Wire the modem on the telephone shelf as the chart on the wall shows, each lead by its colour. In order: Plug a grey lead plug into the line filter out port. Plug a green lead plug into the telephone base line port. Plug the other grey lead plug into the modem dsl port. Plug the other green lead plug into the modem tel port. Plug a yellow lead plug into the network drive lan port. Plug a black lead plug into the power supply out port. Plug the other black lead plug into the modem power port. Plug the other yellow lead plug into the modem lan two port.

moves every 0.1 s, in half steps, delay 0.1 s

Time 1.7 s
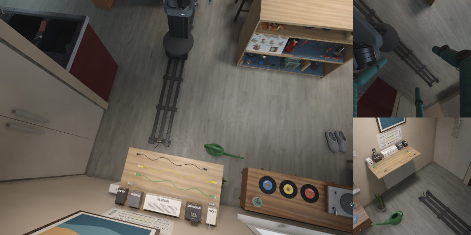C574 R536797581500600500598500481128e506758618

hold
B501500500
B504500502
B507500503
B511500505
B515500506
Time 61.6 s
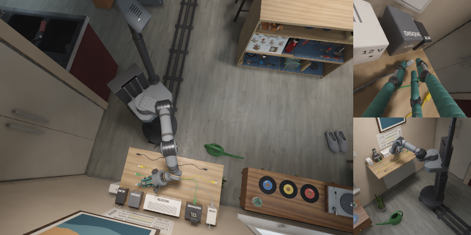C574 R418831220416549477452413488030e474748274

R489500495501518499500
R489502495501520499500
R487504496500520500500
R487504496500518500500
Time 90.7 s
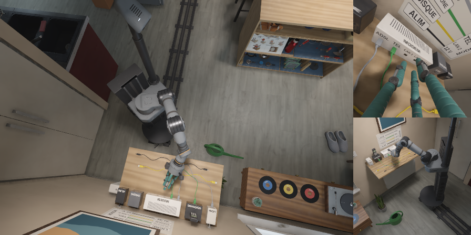C574 R462818218454551427473414457030e484732303

R466496534499540501500
R467498532499540501500
R466500531501540501500
R467502529501540501500
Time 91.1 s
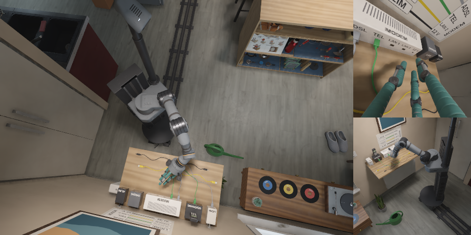C574 R455818225435550443462414467030e489733301

R467504529500538500500
R467504529500538500500
R465502528500538500500
R467502526501538501500
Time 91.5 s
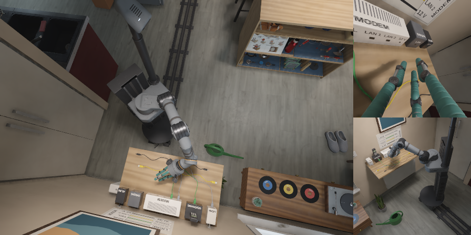C574 R448818232422551463454414478030e490737296

R465506525501538501500
R465508525500538500500
R465508525500538500500
R465510525500536500500
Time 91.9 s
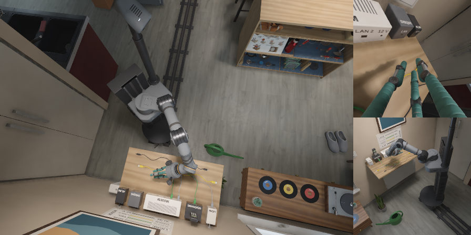C574 R441819237415551487450414492030e488741288

R465514525500534500500
R463518525500532500500
R461520524500528503500
R462526522501520501500
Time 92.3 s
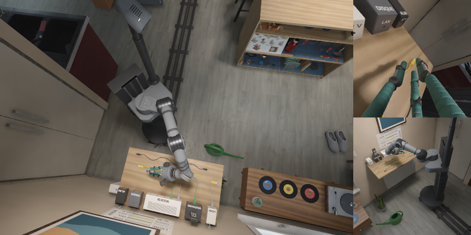C574 R433822242414550508450414504030e484746280

R465532519500516500500
R469530515
R475526509500504500500
R483518506
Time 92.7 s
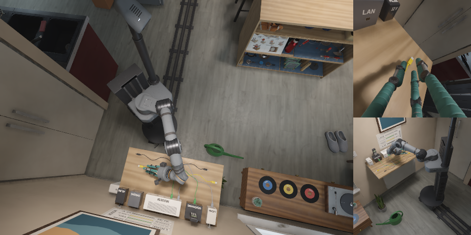C574 R426829246415550517451413509030e479751275

R489512503
R496506502
hold
hold
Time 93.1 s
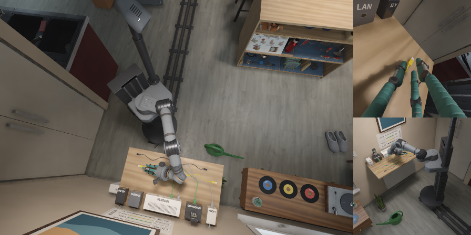C574 R424831247415550517451413509030e478752275

R496500502
R489500503
R480502506500502500500
R476504508e486502506
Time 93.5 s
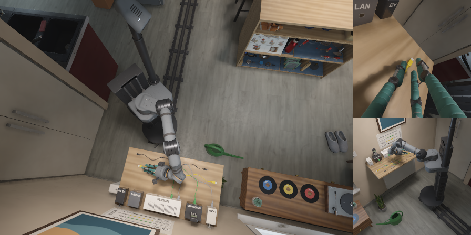C574 R422831247415550517451413509030e477752275

R472506509500502500500
R475510509
R482516505
R490520502
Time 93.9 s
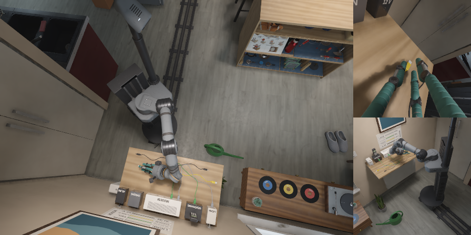C574 R417833249415550518451413510030e474752275

R497518500
R500514500
R500510500499500499500
R500508500499500499470
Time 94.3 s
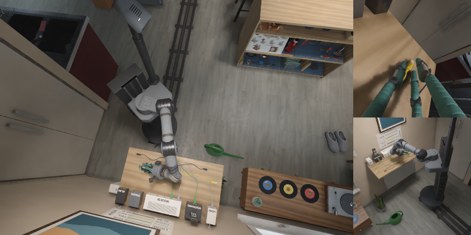C574 R416836249415550518451413509030e473755274

R500506500
R501508499
R500506500
hold
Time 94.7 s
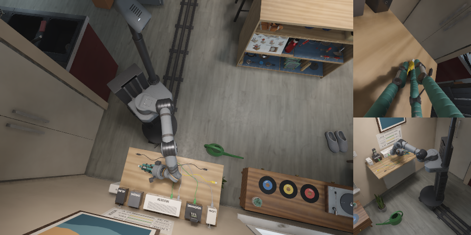C574 R416837249415550518451413510019e473756274

hold
hold
hold
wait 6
R500494500
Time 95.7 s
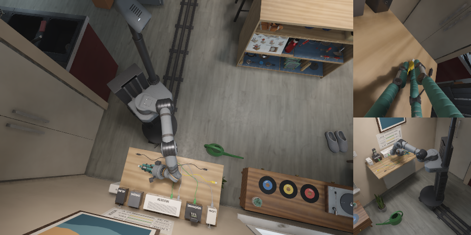C574 R416838249415550518451413510018e473756274

R500484500500498500500
R500470497500492500500
R500462494500486500500
R501460490500478500500
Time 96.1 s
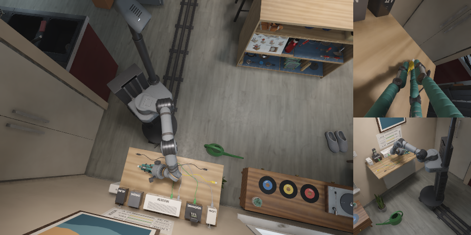C574 R416833248415551514450414508018e473752275

R500466486501470501500
R498474484501466501500
R498478484499464501500
R500482486499464501500
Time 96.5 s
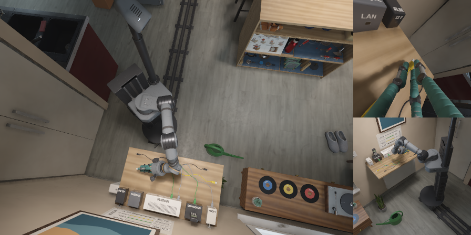C574 R416827245414550495450414497018e474744283

R500486486500464500500
R500488483500464500500
R500490483500464500500
R498492484500464500500e481480543
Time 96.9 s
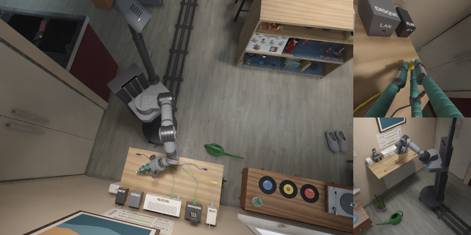C574 R416824242418550472453413484018e473737292

R498494484500462500500e473484543
R498496484500462500500e470486538
R498496482500464500500e467484535
R497498480500464500500
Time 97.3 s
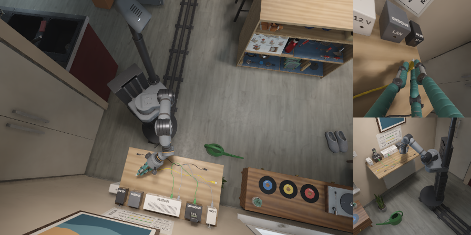C574 R415823239429550451459413471018e468733300

R498498482500462500500
R498500482499462499500
R498500482501462499500
R498504479501462499500
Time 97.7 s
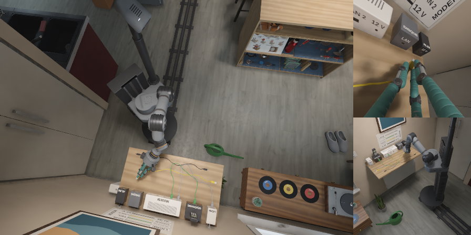C574 R415822235445550433468413462018e459732306

R497506477500464500500
R497508477500464500500e445504495
R495510476500466500500e444504486
R496516475499470499500e447508483
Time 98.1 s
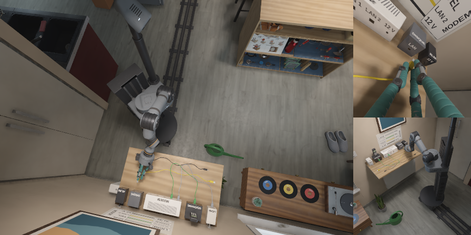C574 R414824230464551422479414454018e448731309

R496518475499472499500e448516479
R495520473499476499500e451518470
R493520469500480500500
R493520466500486500500
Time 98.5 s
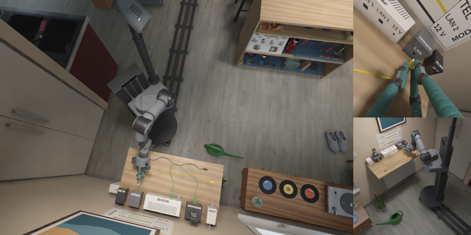C574 R414828225479551416487414451018e438734304

R493514469
R497506477
R497502486500498500500
R498500493
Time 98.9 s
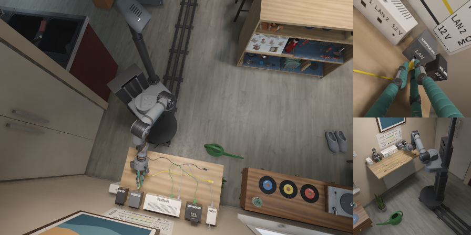C574 R413831219483551415490414450018e435738300

hold
R499500499
hold
hold
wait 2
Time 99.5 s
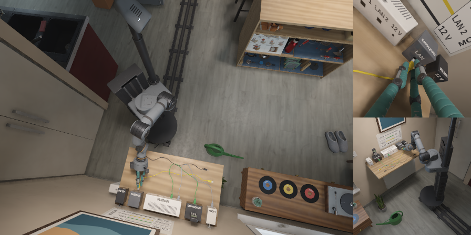C574 R412831218484551415490414450018e434738299

hold
R501500499499502501500
R500498494
R500498492499504501500
R497500492
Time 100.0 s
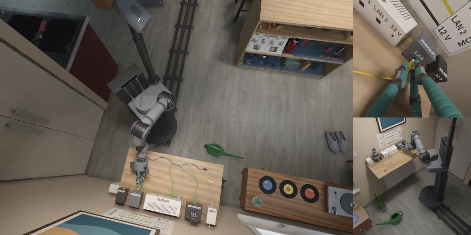C574 R412831218483550415490413451018e435738299

R498500493
R498500493
R498500490
R498500490
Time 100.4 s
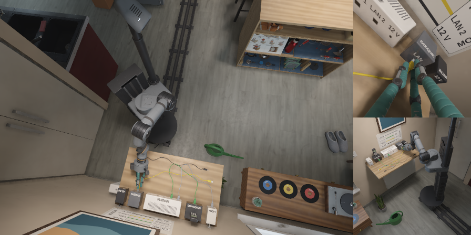C574 R412831216482550415490413451018e435739298

R497498489
R495498487
R495498485497500500500
R495498485
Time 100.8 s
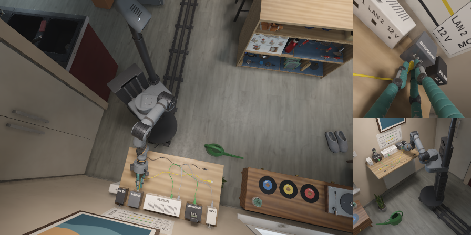C574 R412831214482550415489414451018e436739297

R495498485
R495496482496500502500
R494496480
R494496478
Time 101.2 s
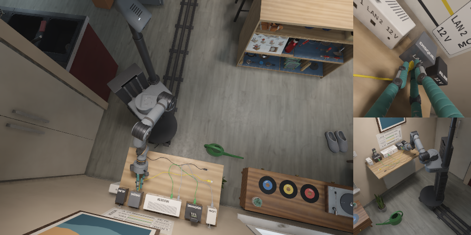C574 R412831214482550415489413451018e435739297

R494496478
R494494478
R492494473494500503500
R492494471
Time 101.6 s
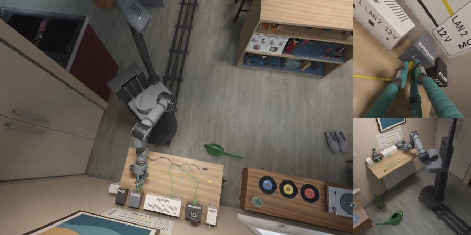C574 R412831213482551416489414451018e435740296

R500504494501500499500
hold
hold
R498502496499500501500
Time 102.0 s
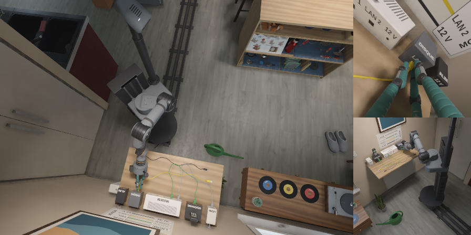C574 R412831213483551416488414450018e435739296

hold
hold
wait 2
R500502500
R502502504
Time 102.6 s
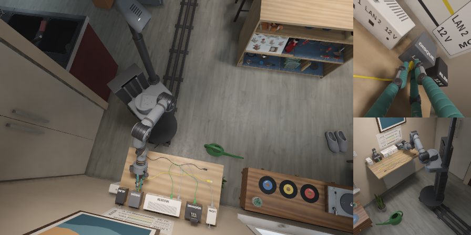C574 R412831213482551416488414450018e435739296

hold
hold
hold
R502502504501500499510
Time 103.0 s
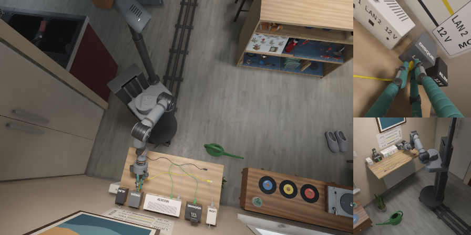C574 R412831213482550415489414451018e435739296

R500502503501500499508
R500502500
hold
hold
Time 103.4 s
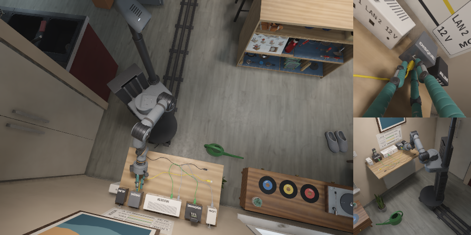C574 R412831213482551416488414450026e435739296

hold
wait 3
R500492506500500500504
R502484510
R503472520499504501500
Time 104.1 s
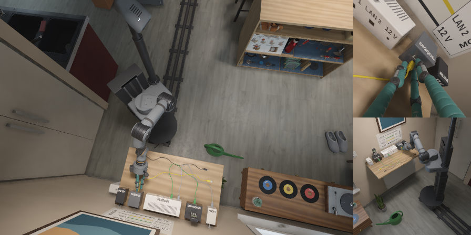C574 R412831213483551416488414450027e435739297

R507464531500510500500
R507460542500518500500
R507462551500528500500
R507470554499534501500
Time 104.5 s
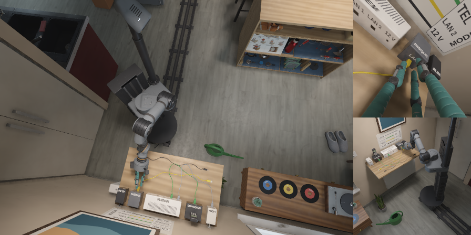C574 R413824220477551417485414452030e440732302

R507480551500536500500
R506490547501538501500
R506494544501538501500
R506496544501538501500
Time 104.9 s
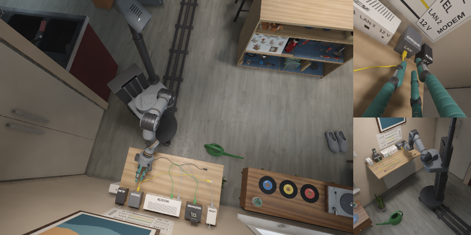C574 R414819231457551425473414457030e451726307

R507498542499540501500
R505500541499540501500
R507500539501538501500
R505500538501538501500
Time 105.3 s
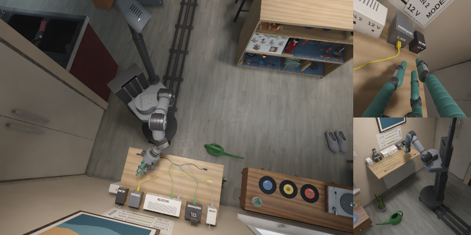C574 R415818240438550440463413466030e462726306

R507502539500540500500
R508504538500540500500
R510504537501538501500
R508504535501538501500
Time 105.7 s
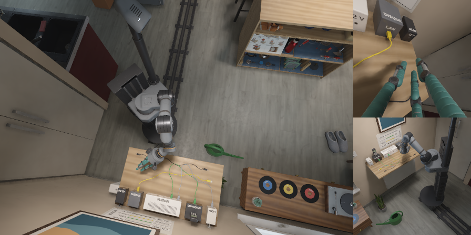C574 R416818249424550459455414477030e470727303

R508506535500538500500
R510508537500538500500
R510508537501538501500
R508510535501536501500
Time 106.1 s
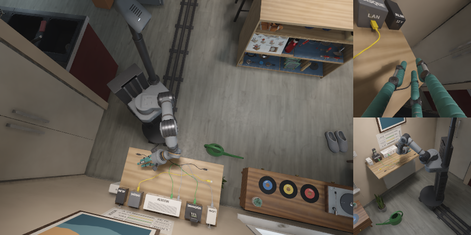C574 R418819256416550482451414490030e476730297

R507514534500534500500
R502518532500530500500
R501520531500526500500
R494528530500522500500
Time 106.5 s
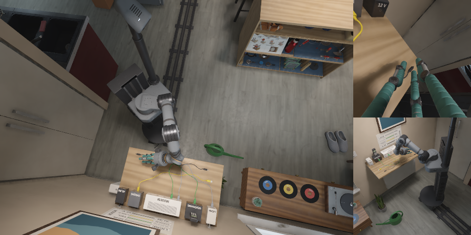C574 R420822264413550503450413502030e477734291

R488534527500518500500
R482532519500510500500
R482526510500504500500
R487520507
